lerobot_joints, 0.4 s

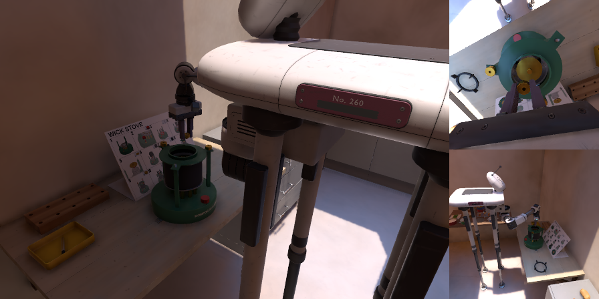R joints 87 103 -71 123 -70 98 -129, 587 -147 299, 1 -1 -100, 20 98 0, 23. Torso joints 688. Base. Camera -98 585 725, 52 -74 -44, -81 -59 3
{"j1.pos": 87.1, "j2.pos": 102.5, "j3.pos": -71.2, "j4.pos": 123.2, "j5.pos": -69.7, "j6.pos": 98.0, "j7.pos": -128.6, "grip.pos": 21, "t1.pos": 688.5, "forward.pos": 0.0, "left.pos": 0.0, "turn_left.pos": 0.0}

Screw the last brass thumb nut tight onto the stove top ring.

{"j1.pos": 81.4, "j2.pos": 100.3, "j3.pos": -66.8, "j4.pos": 132.1, "j5.pos": -66.8, "j6.pos": 99.6, "j7.pos": -160.0, "grip.pos": 0, "t1.pos": 688.4, "forward.pos": 0.1, "left.pos": 0.0, "turn_left.pos": 0.0}
